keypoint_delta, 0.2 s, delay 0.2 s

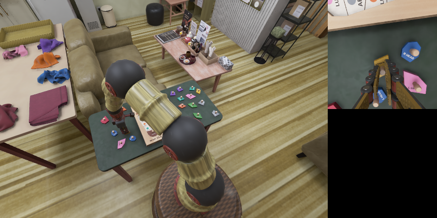R -264 931 457, 0 100 0, 34 0 -94, 11. Base. Camera 966, 0 83 56, 100 0 0

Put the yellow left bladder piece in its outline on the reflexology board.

R505494502503500495498500503 B500500500
